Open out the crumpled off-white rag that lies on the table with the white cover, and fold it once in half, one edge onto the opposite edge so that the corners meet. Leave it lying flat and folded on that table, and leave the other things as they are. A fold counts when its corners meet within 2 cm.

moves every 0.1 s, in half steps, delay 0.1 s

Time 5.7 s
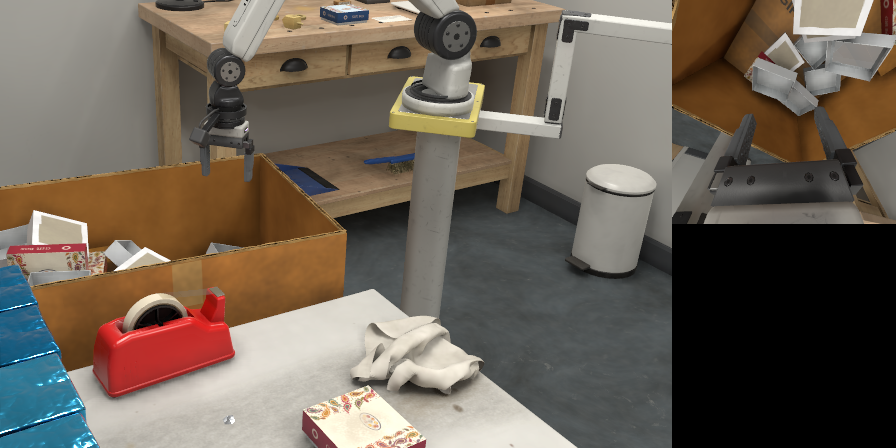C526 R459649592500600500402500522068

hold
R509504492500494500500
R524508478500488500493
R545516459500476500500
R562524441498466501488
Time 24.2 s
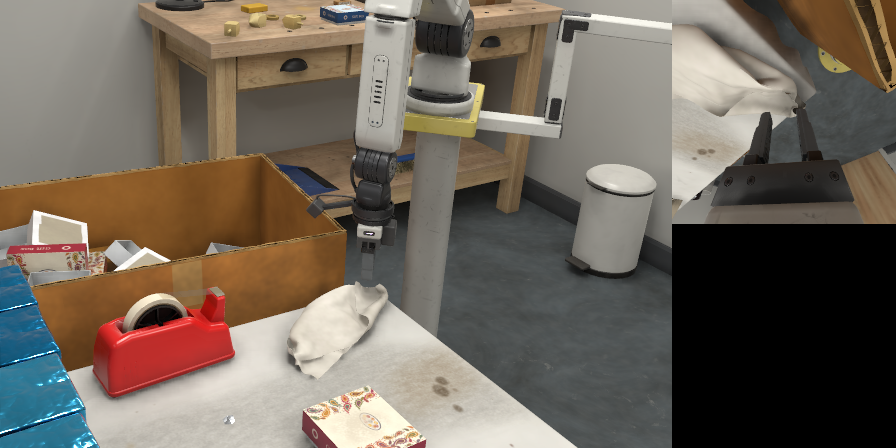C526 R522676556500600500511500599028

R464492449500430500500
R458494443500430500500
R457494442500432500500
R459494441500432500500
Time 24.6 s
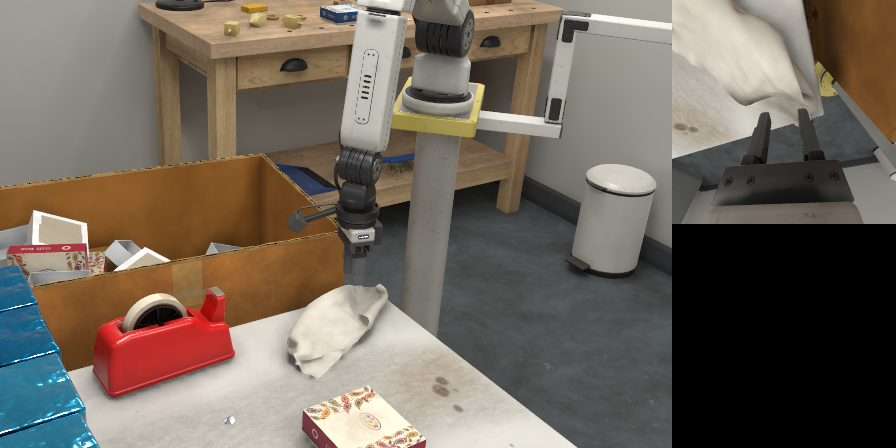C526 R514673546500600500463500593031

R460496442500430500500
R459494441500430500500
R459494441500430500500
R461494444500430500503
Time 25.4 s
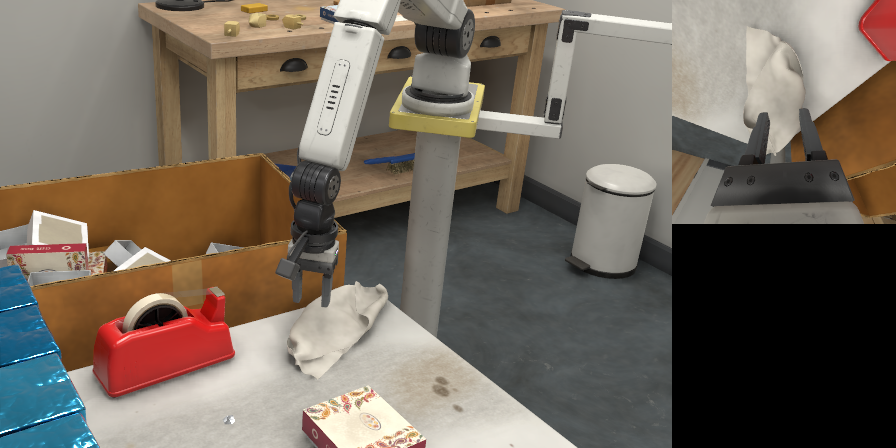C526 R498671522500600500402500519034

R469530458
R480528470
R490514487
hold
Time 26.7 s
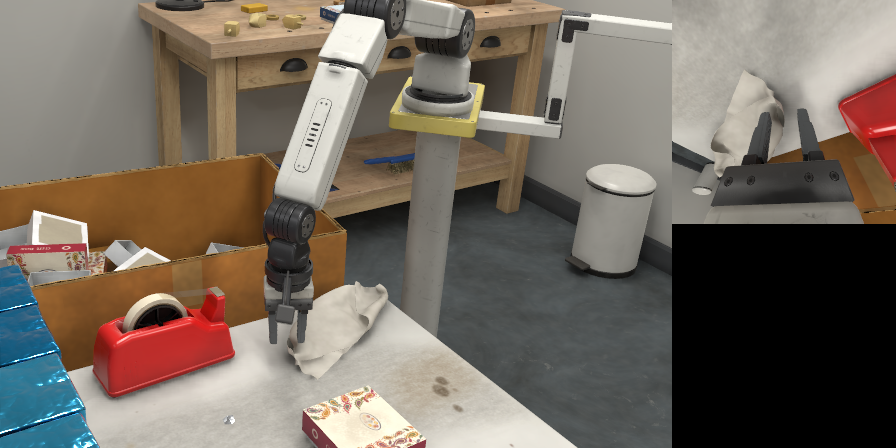C526 R490681510500600500401500484030

R498518497500472500500
R499518498500478500500
R499518498
R500516500
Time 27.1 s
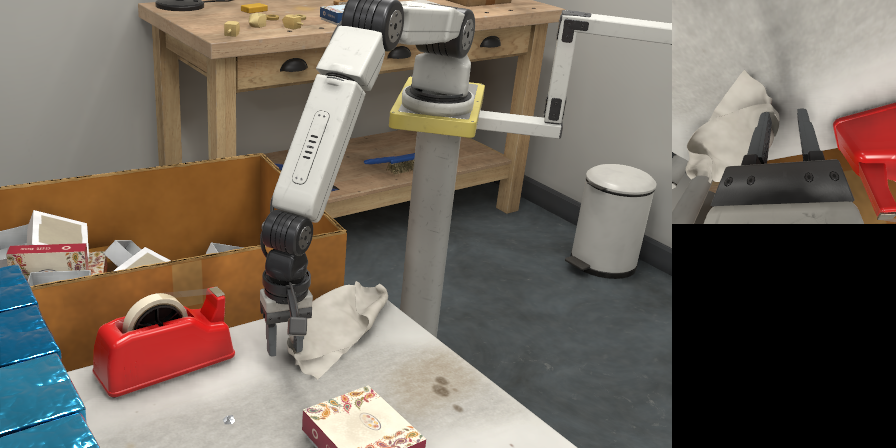C526 R490685509500600500406500465030

R501514502
R503508501500500500492
R505504501
R507502503500500500493
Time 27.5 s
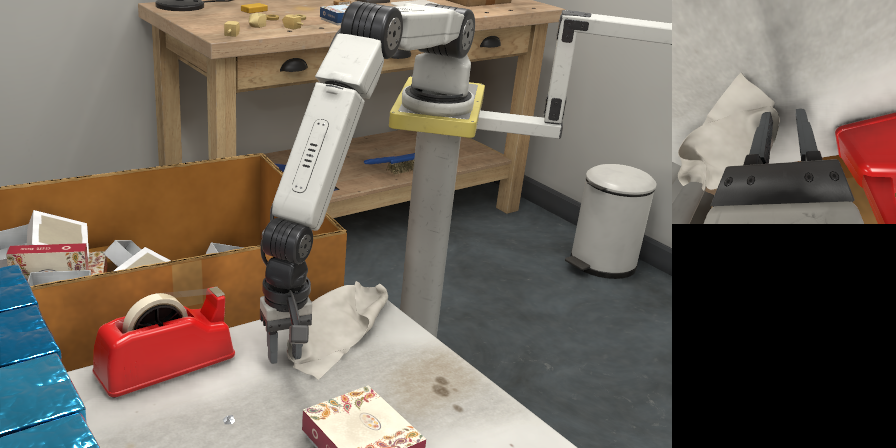C526 R490688509500600500407500464022

R509500504
R509500504500500500494
R508500502
R508498502500500500495
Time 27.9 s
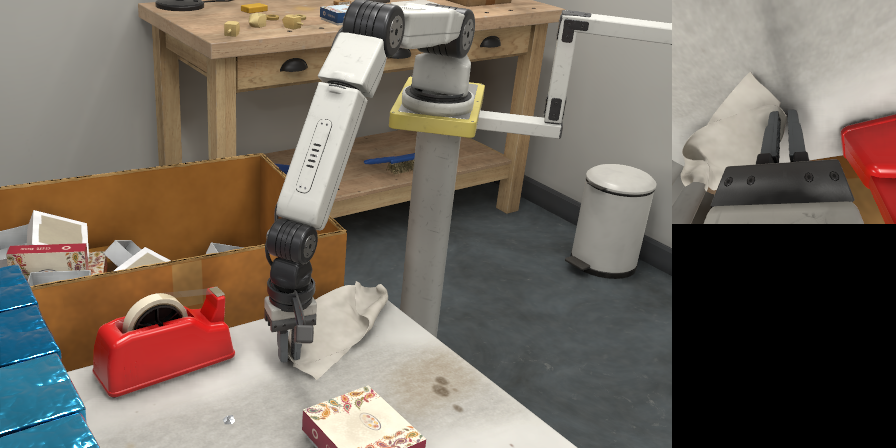C526 R492688510500600500407500464008

R508498502500500500492
R507500503
hold
hold
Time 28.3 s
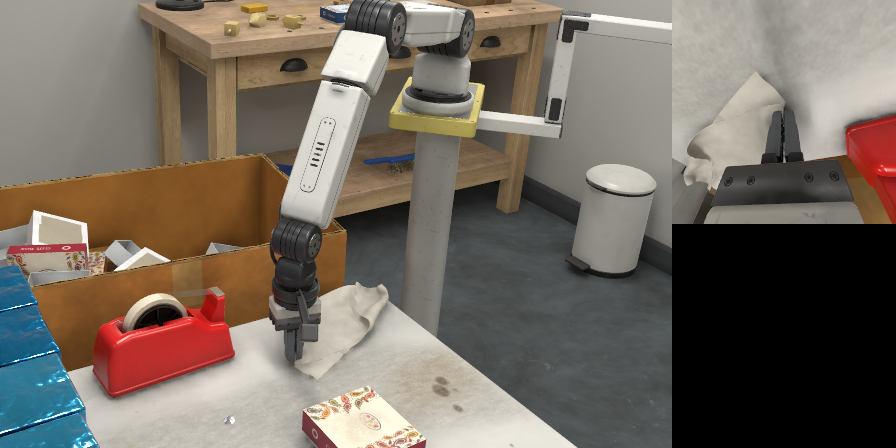C526 R493688511500600500407500464002

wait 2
R499478498500496500500
R500454496500490500500
R498424492500486500500
R498402489500482500500
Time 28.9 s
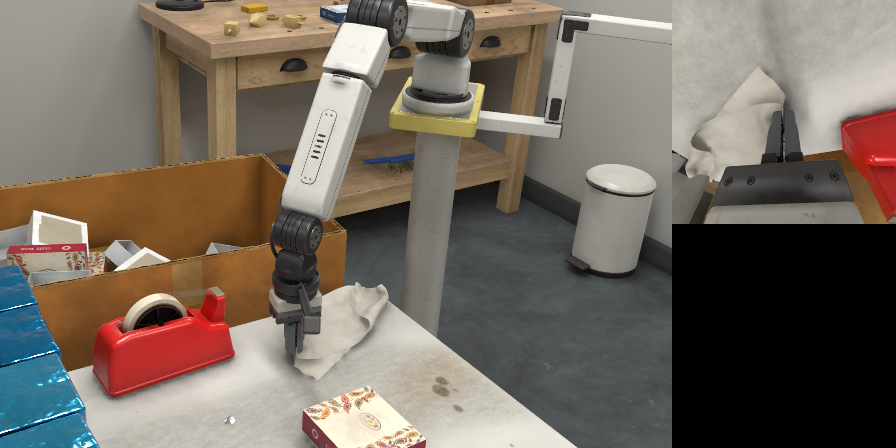C526 R493683510500600500408500461002

R497388488500482500500
R497384483500480500500
R495382477499476498500
R495382473502470499500
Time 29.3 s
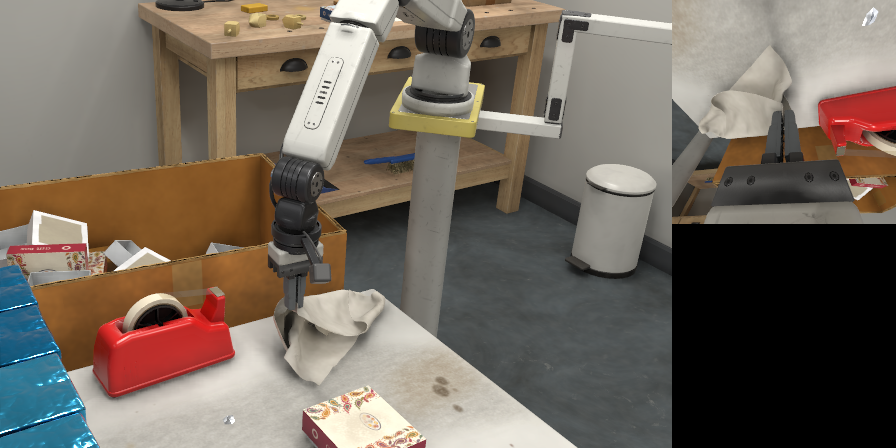C526 R492660507499600500414499449002

R493382469500466500500
R492384467500466500500
R491386466500468500500
R493386465500470500500
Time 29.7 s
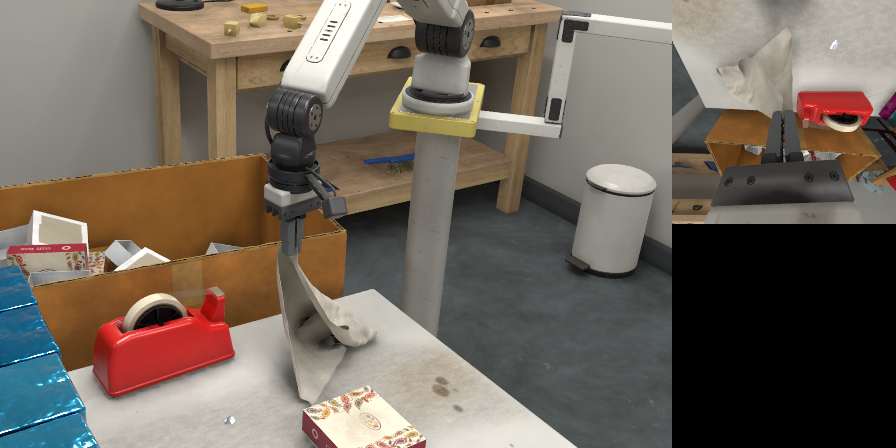C526 R491635501500600500428500431002

R492388460500468500500
R491388454498466501500
R489396443490466506500
R487404433477468512500
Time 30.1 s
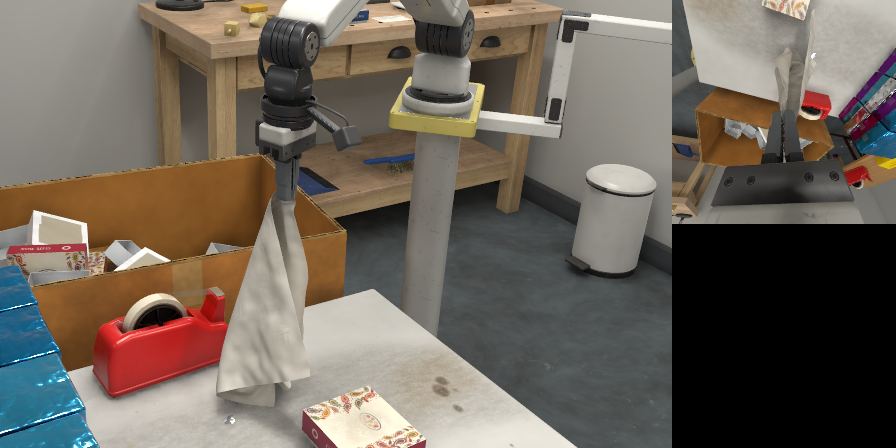C526 R489611493499600499446499416002

R483414426465472519500
R481422423458476523500
R483434422457480526500
R484446428459482525500
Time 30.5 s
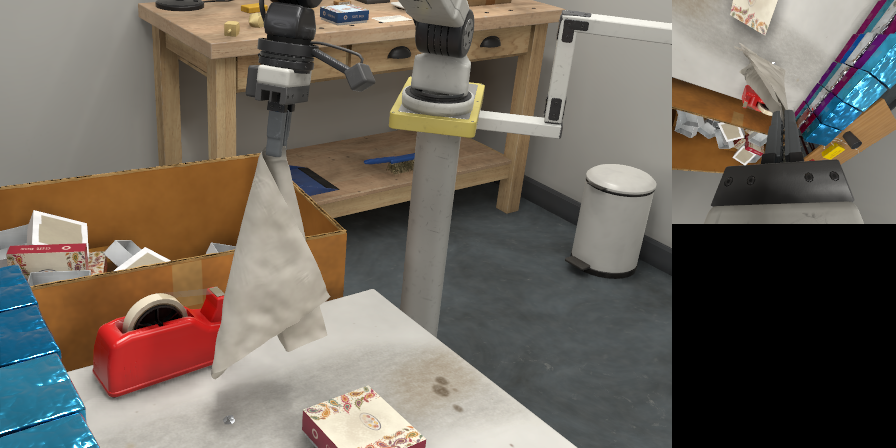C526 R486592477489597476467474409002

R489460443468486520500
R492474460478490514500
R495488480489496509500
hold
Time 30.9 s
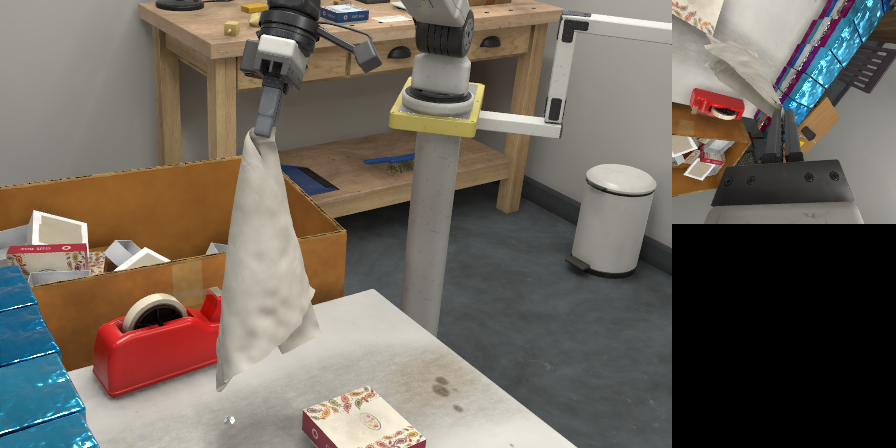C526 R484583465480586453482449416002

R500500500500500500500
hold
hold
hold
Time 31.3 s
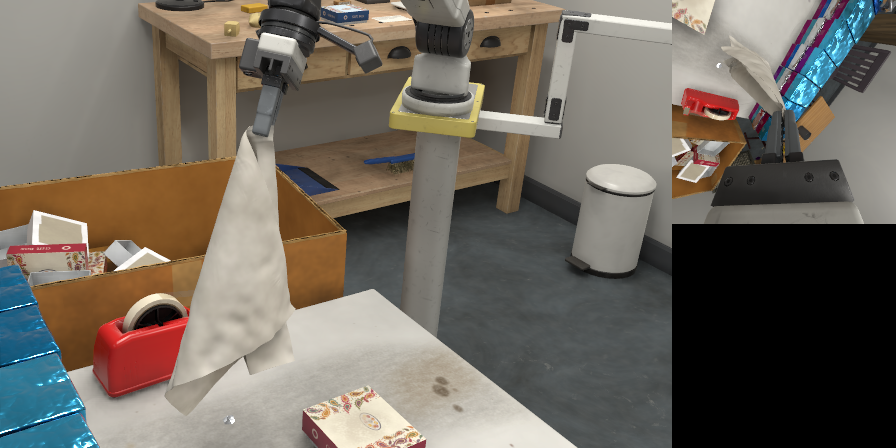C526 R483582464479585452483448416002

hold
hold
hold
hold
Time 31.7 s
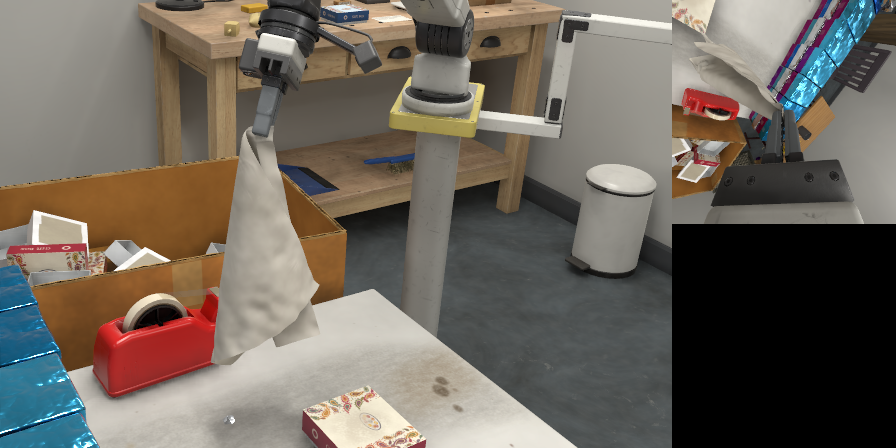C526 R483582464479585452483448416002

hold
hold
hold
hold
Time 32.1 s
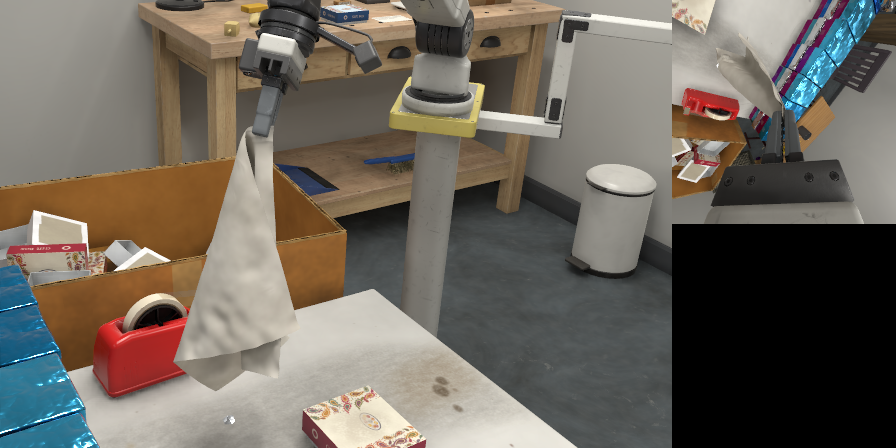C526 R483582464479585452483448416002

hold
hold
hold
hold
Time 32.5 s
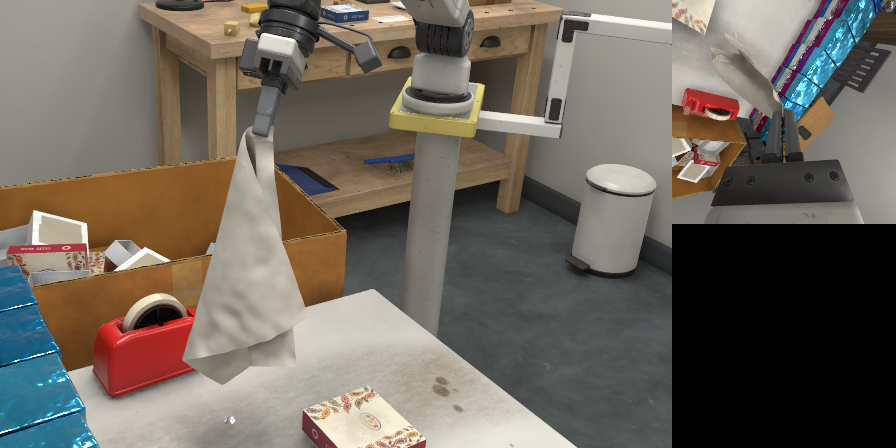C526 R483582464479585452483448416002

hold
hold
hold
hold
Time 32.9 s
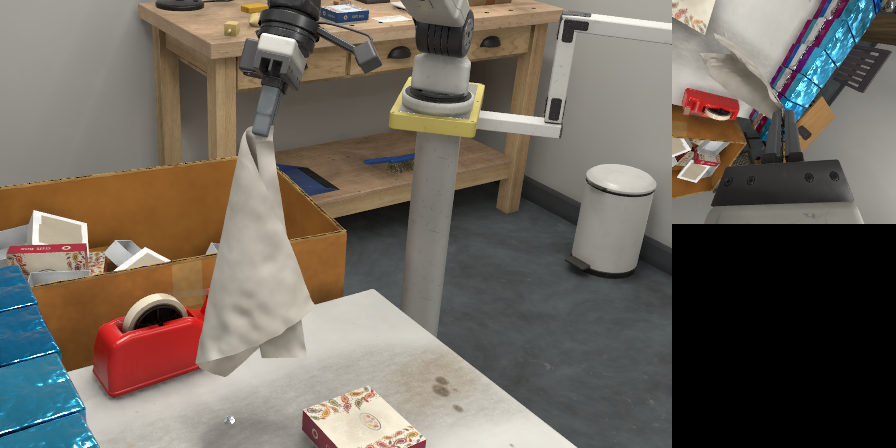C526 R483582464479585452483448416002

hold
hold
hold
hold
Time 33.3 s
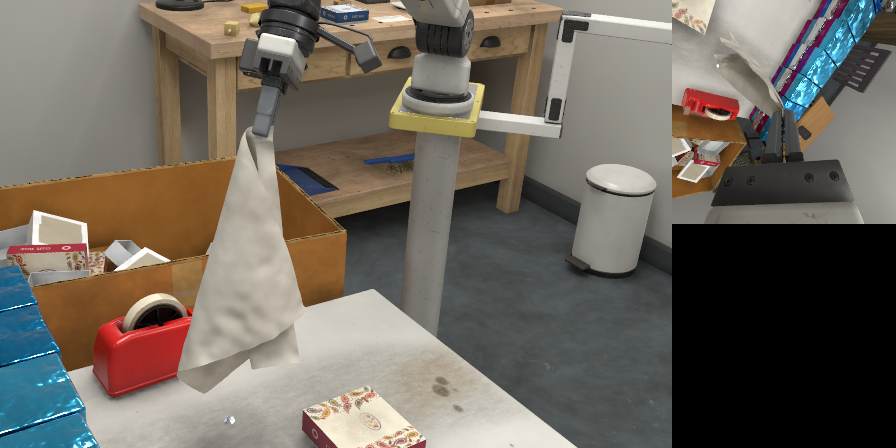C526 R483582464479585452483448416002

hold
hold
hold
hold
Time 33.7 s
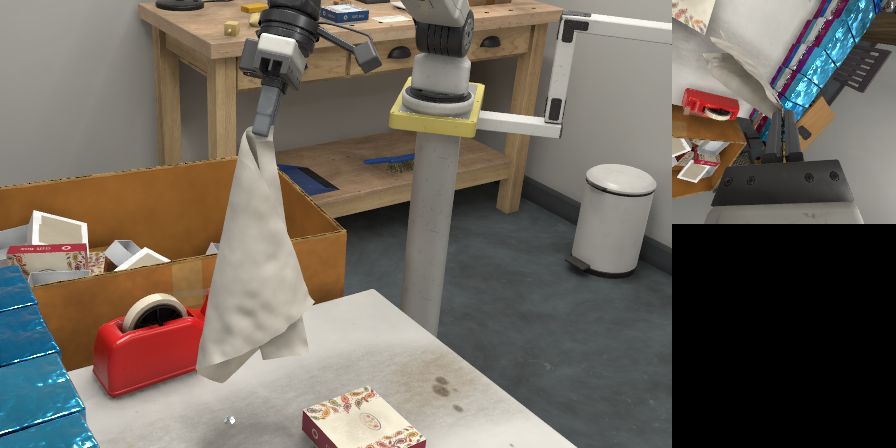C526 R483582464479585452483448416002

hold
hold
hold
hold
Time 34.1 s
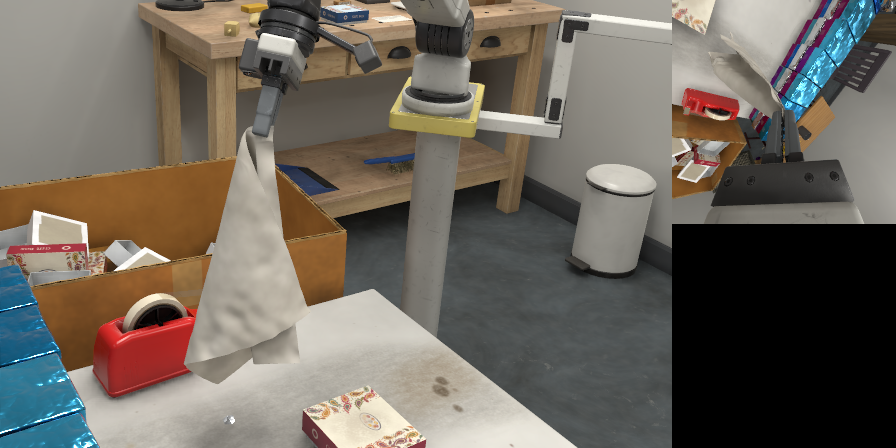C526 R483582464479585452483448416002

hold
hold
hold
hold
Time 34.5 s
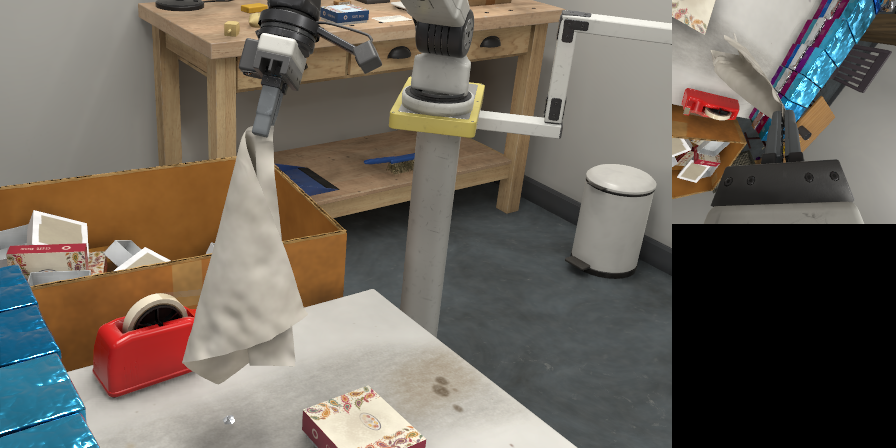C526 R483582464479585452483448416002

hold
hold
hold
R501504502498512492500
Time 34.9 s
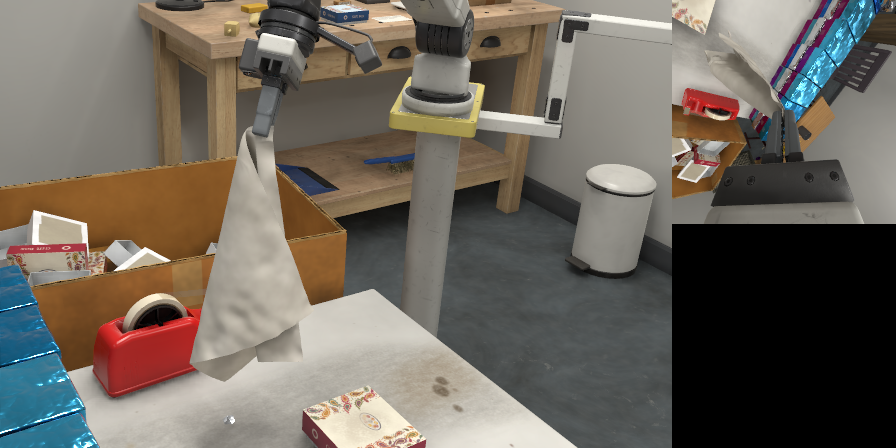C526 R483582464479585452483448416002

R502508503495528484500
R502512503492544475500
R505516504492554467500
R504520507491562463500
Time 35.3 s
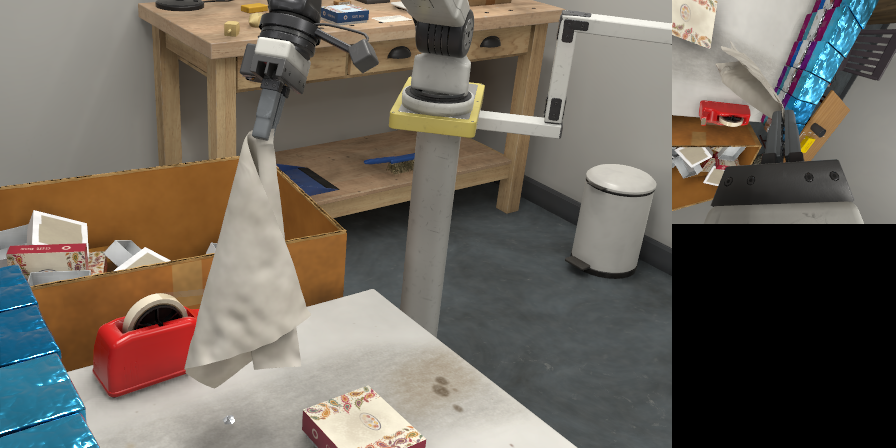C526 R484584465479586453463448423002

R504520507490564464500
R504522507493566465500
R504526507494566464500
R505532509497566464500
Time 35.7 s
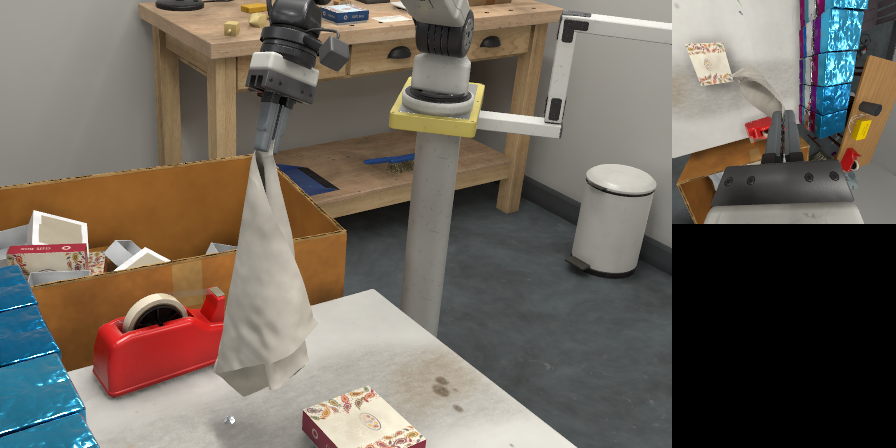C526 R485588466481588456421460454002

R506538510500566465500
R507542512501566467500
R511546519505564469500
R520558540517550473500
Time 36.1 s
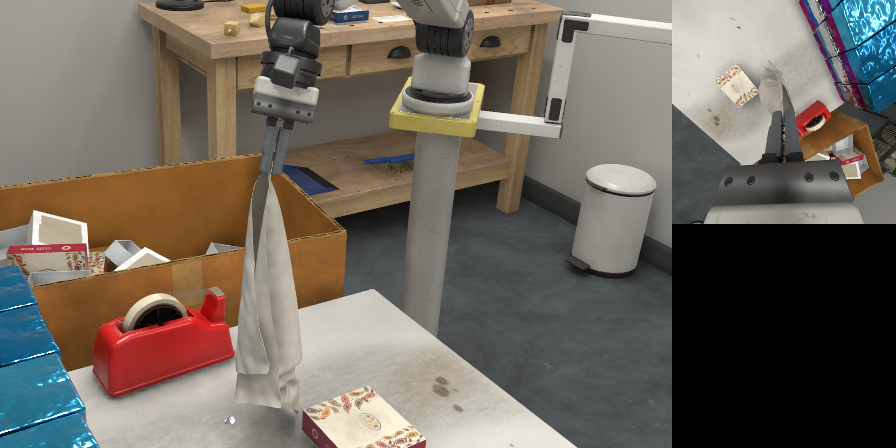C526 R486596468485592464401483498002

R527570559529530478500
R530574573535514481500
R533574581535504484500
R532572583528500488500
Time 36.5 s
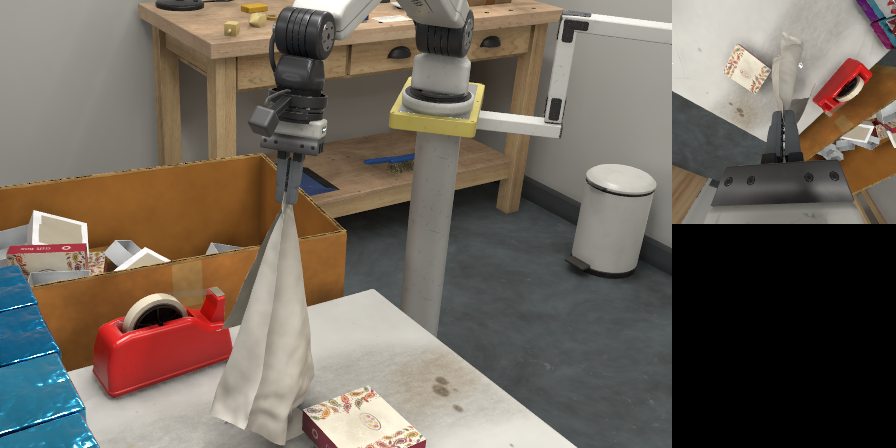C526 R491610480493599484403497522002

R534572582521500492500
R532574579511500495500
R532574576
R531574575
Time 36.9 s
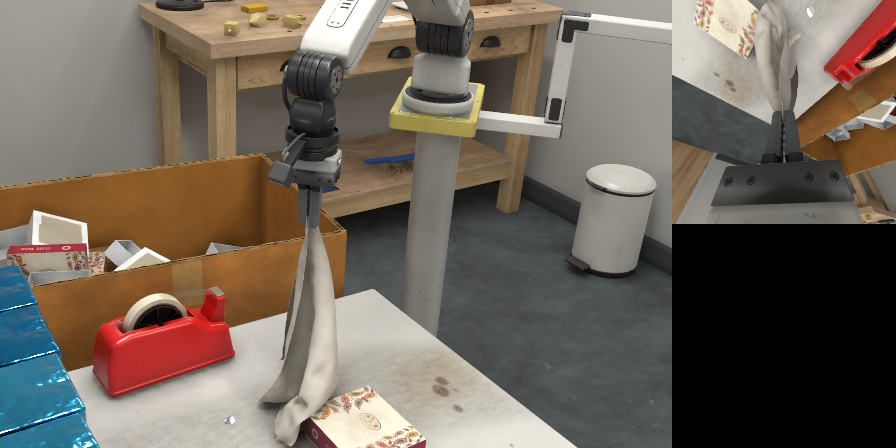C526 R498626497500600500403500522002

R532574576
R532574576
R530574576
R530574576
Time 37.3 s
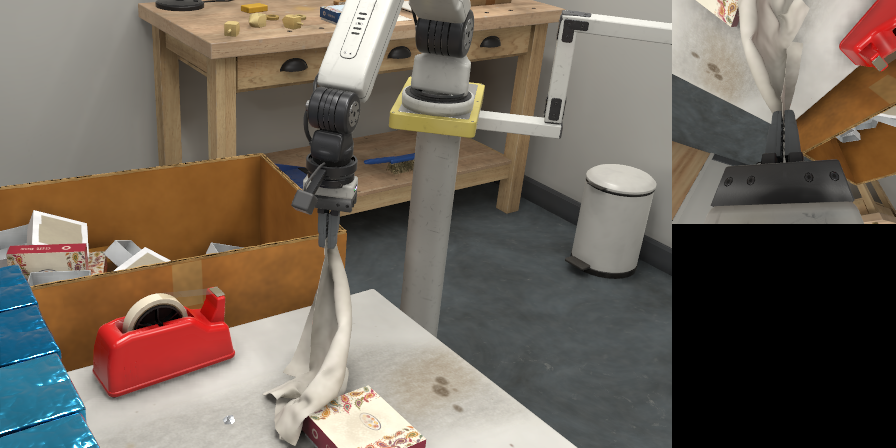C526 R505642513500600500402500522002

R532572576
R532572576
R532572576
R532572579
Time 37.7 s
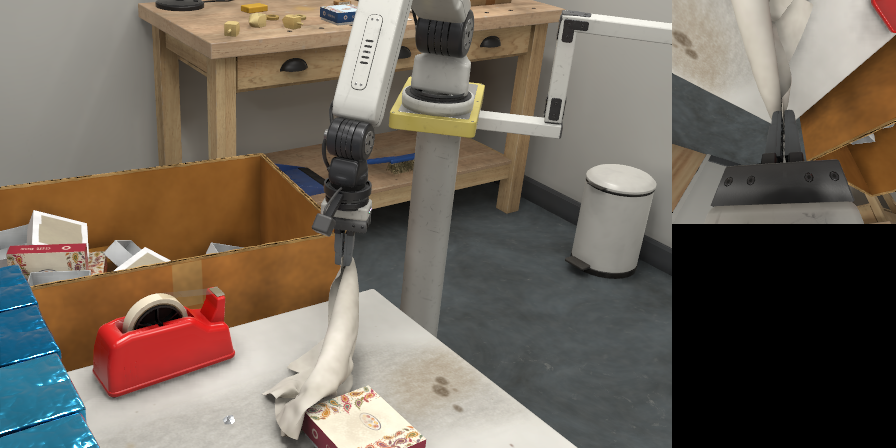C526 R511657529500600500402500522002

R532572579
R534572578
R534570578
R532564579
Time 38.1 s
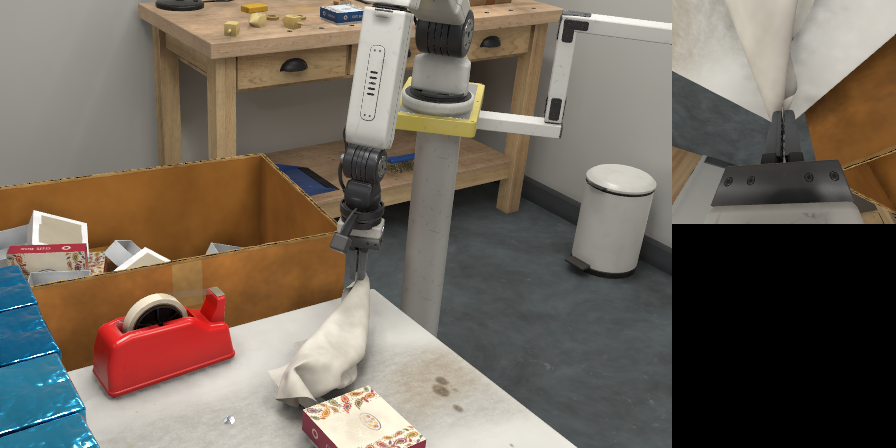C526 R518673546500600500402500522002

R531558577
R526546562
R520532544
R510516524
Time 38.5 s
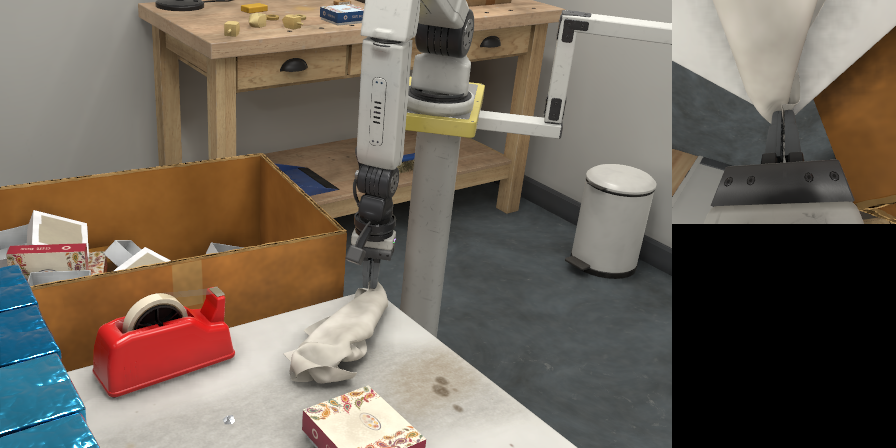C526 R524685562500600500402500522002

hold
hold
hold
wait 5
R500500500500500500526
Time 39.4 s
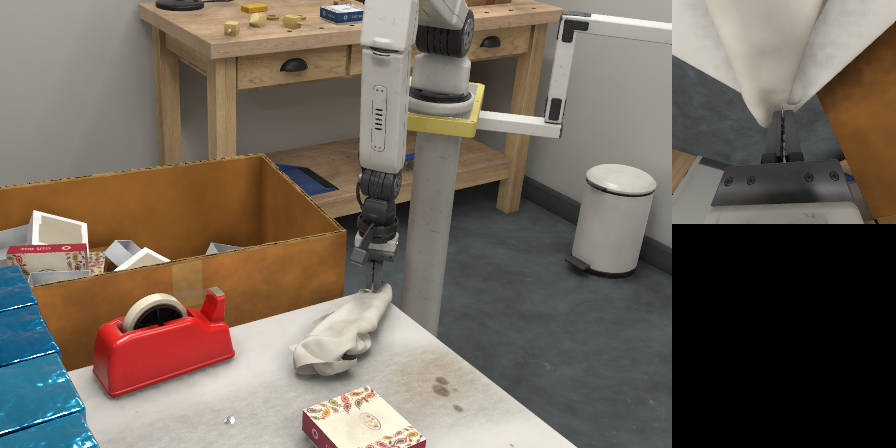C526 R526687565500600500402500522002

hold
hold
hold
R500498500
R500482500
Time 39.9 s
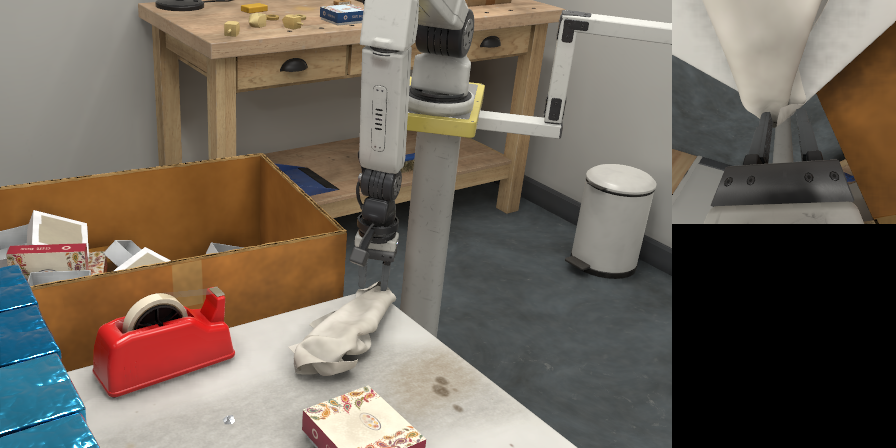C526 R526687565500600500402500522028

R501460497500502500500
R495444477500508500500
R490438452500518500500
R483452422500534500500
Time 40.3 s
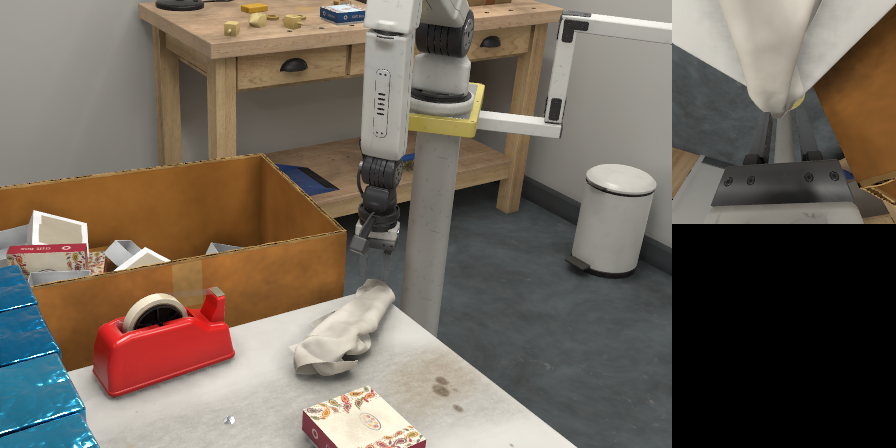C526 R525680563500600500403500524028

R478472394500550500503
R474484377502558499500
R473488371500560500500
R472488370500560500500
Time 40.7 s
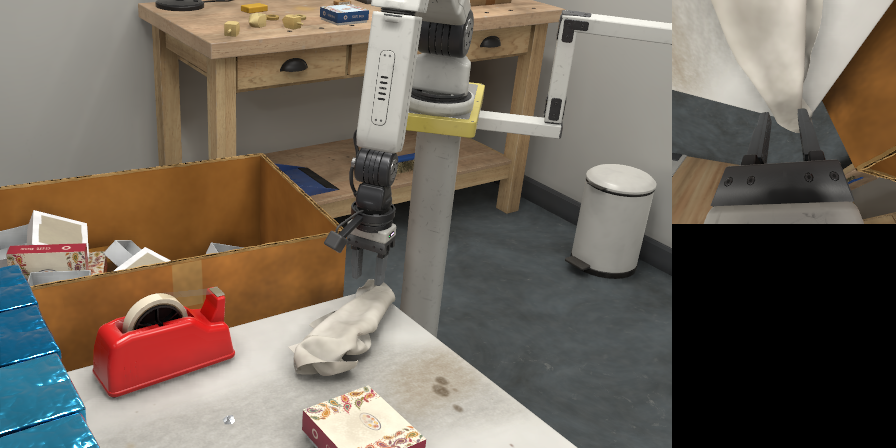C526 R521673542500600500416500554031

R473488371500558500500
R476496384500550500500
R479508400498540501500
R484522423498524501500
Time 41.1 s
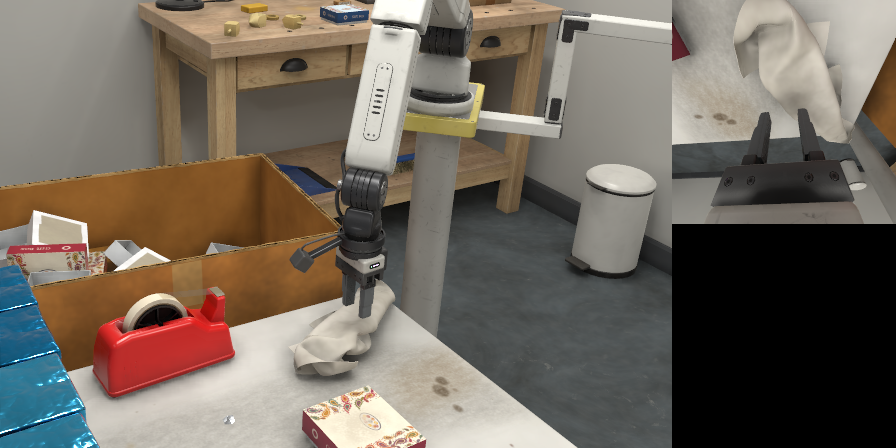C526 R516671516500600501445499584031

R489530443
R493524469
R497510488
hold
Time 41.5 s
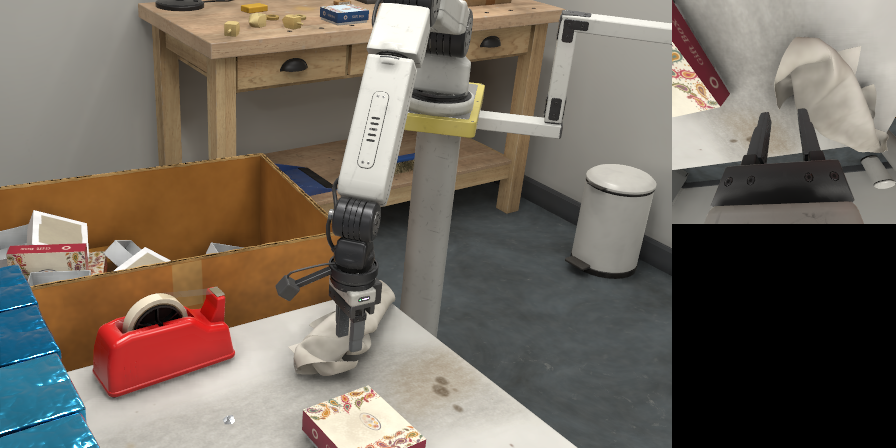C526 R513676503500600500454499589031

hold
R509516495500496500497
R514532489500492500500
R514538489500488500500
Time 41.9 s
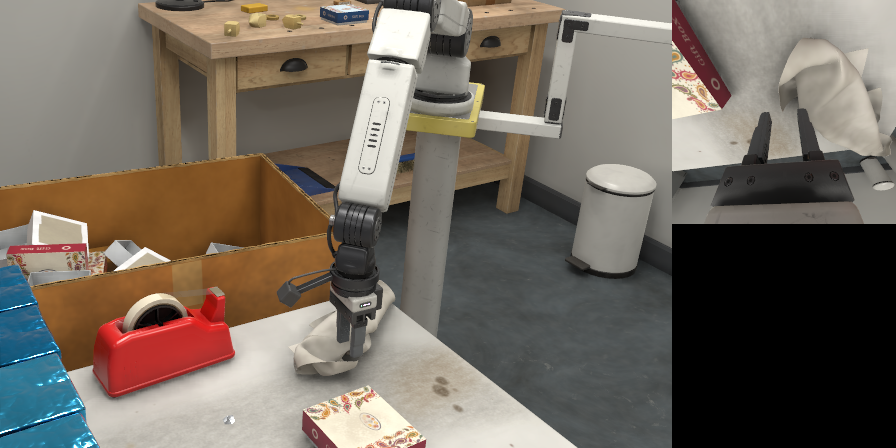C526 R514678502500600500452500588028

R512536493500488500500
R507528496
R503520498
R500516500
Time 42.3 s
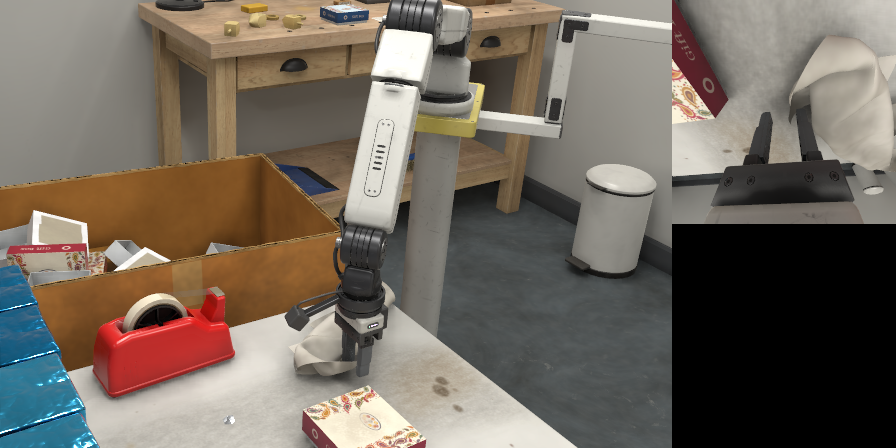C526 R516685501500600500447500585028

R500512500499500498493
R497506502
R496502505500500500493
R495500508
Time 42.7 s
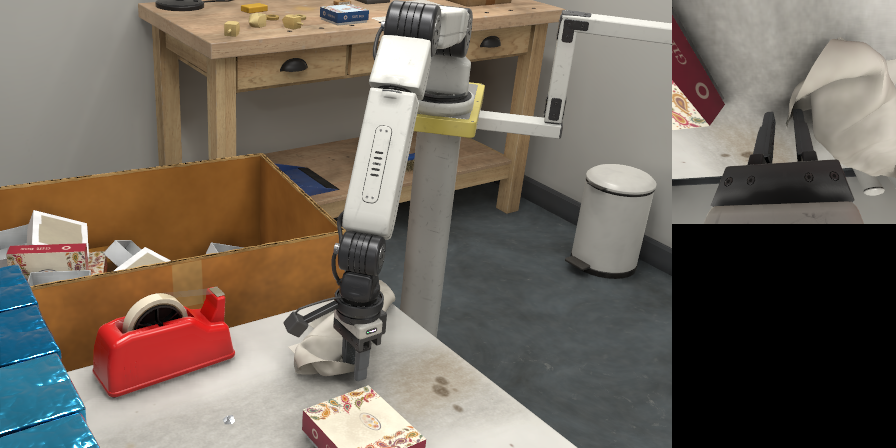C526 R516687501500600500447500585015

R495500508500500500494
R495500508
R497500507500500500495
R495498508
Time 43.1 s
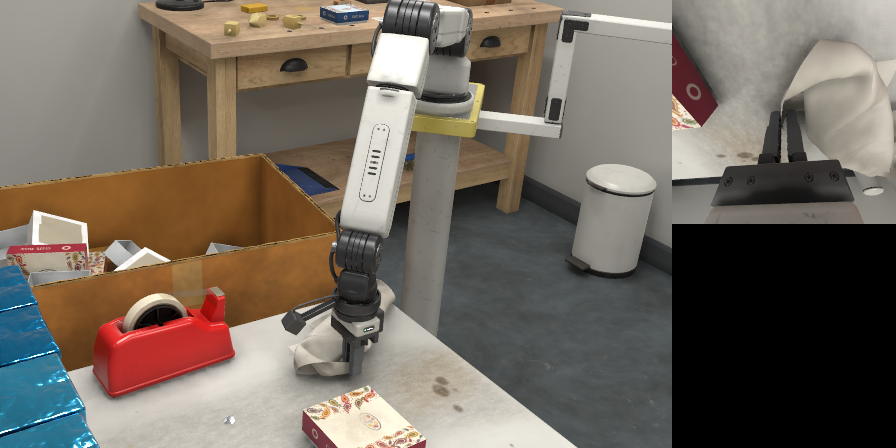C526 R515687502500600500447500585002

R494498506
R498500504
hold
hold
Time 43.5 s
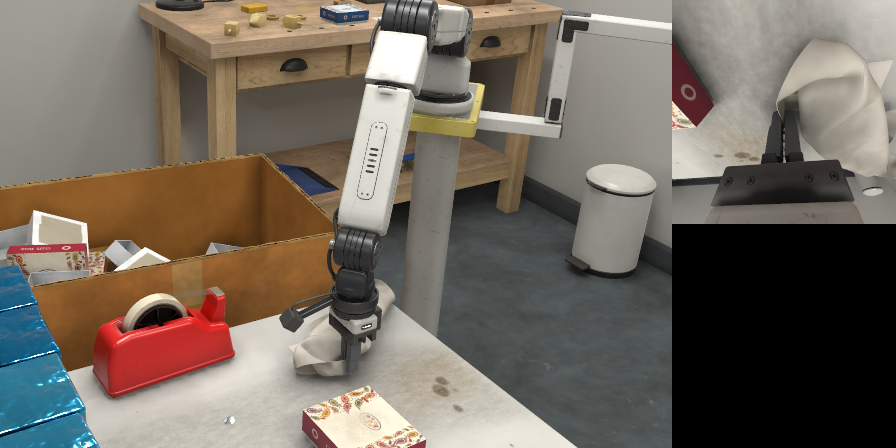C526 R514687503500600500447500585002

R500500500
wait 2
R499478498500504500500
R498454497500508500500
R494424494500512500500
R493404493500514500500
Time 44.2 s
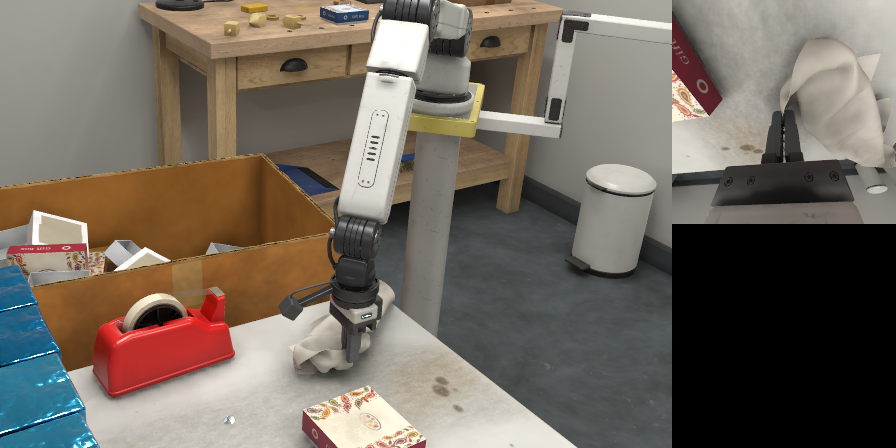C526 R514680503500600500450500587002

R490388487500514500500
R488384484500516500500
R486382481500520500500
R485384479502524499500
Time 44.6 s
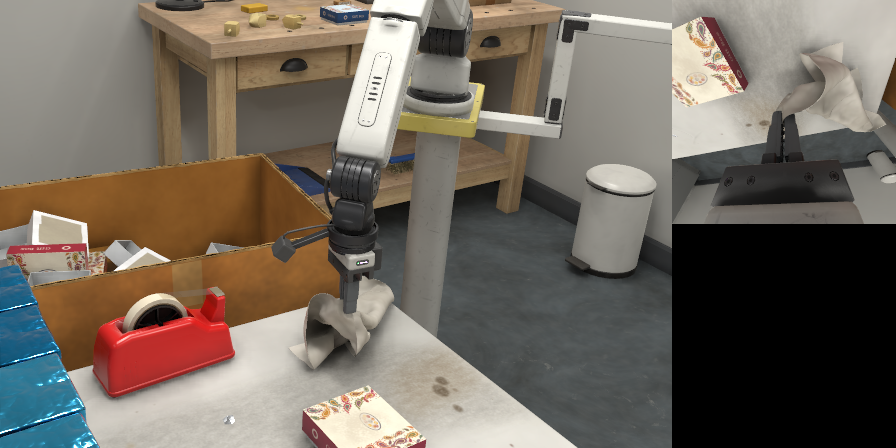C526 R512656500500600499461500592002

R480384475502526499500
R479386473500526500500
R478386471500526500500
R475388471500524500500
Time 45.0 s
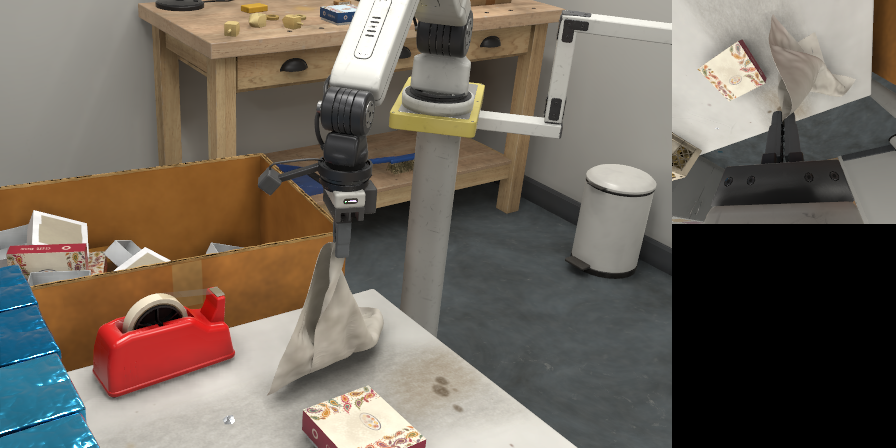C526 R508632495500600500479500598002

R473388467500526500500
R471390464498526501500
R466396455489526505500
R458404446477526509500
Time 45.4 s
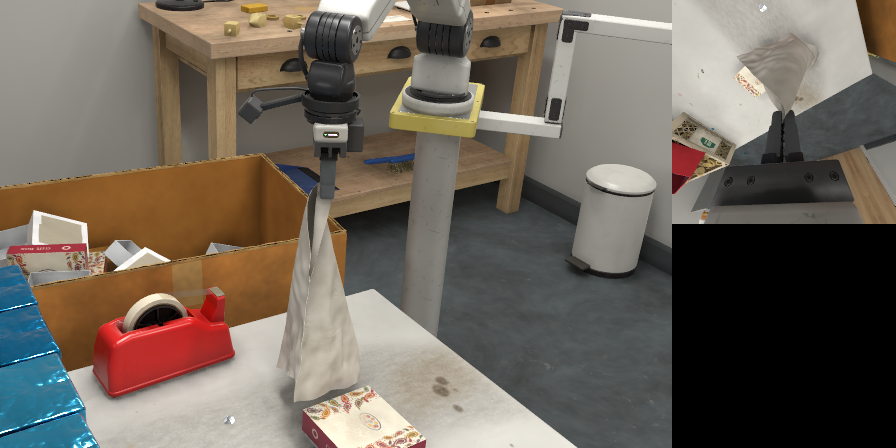C526 R502607487500600498497502600002

R451412439463522513500
R448420434454520516500
R448432434451518516500
R454444439454516514500
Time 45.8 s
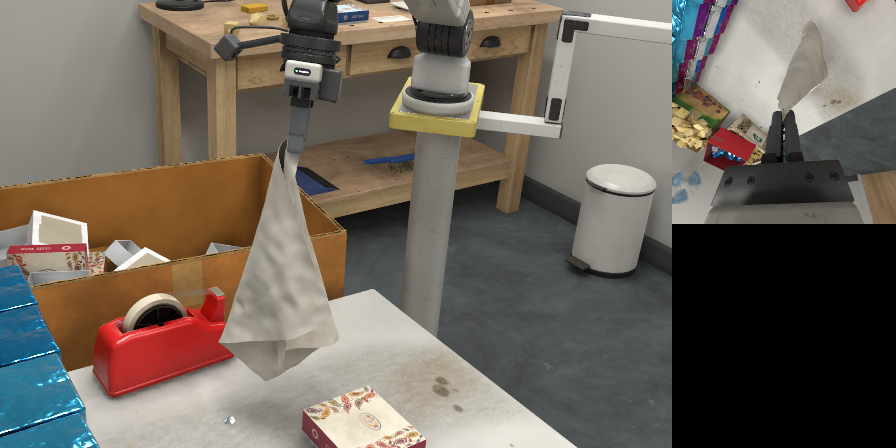C526 R491589474488595472512529595002

R464460452464512510500
R473472467474508507500
R485486483
hold
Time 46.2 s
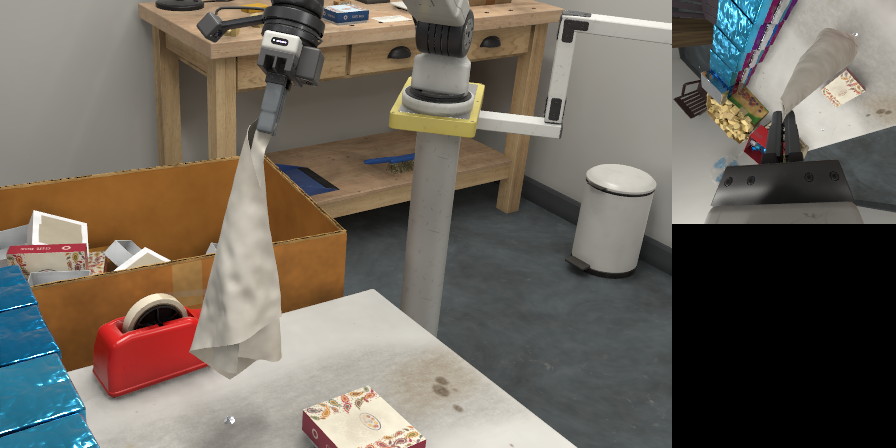C526 R484581465479585452517552584002

hold
hold
R500502500498500501500
hold
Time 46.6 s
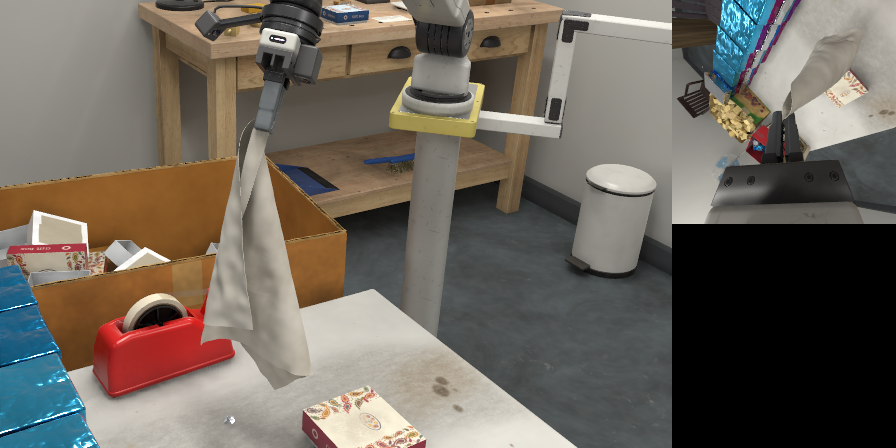C526 R484581465479585452517552584002

hold
hold
hold
hold
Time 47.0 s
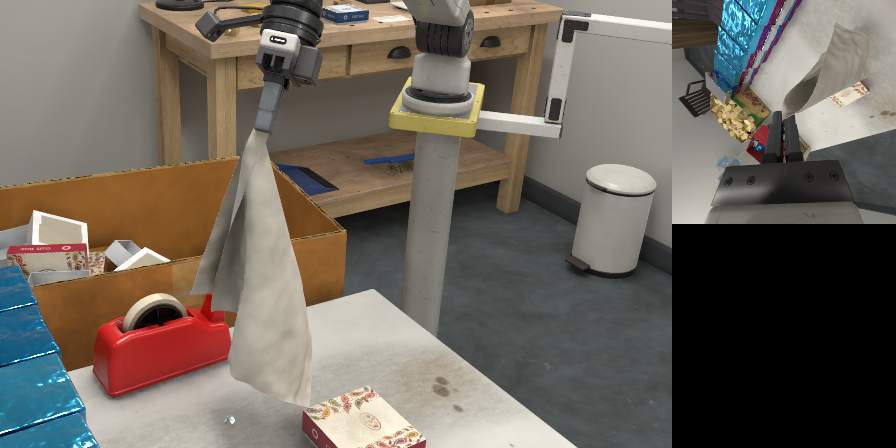C526 R484581465479585451517553583002

hold
hold
hold
hold
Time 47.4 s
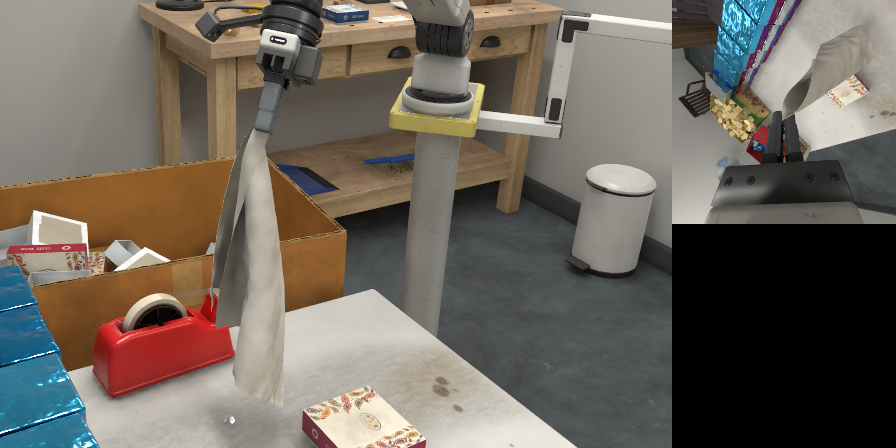C526 R484581465479585451517552583002

hold
hold
hold
hold
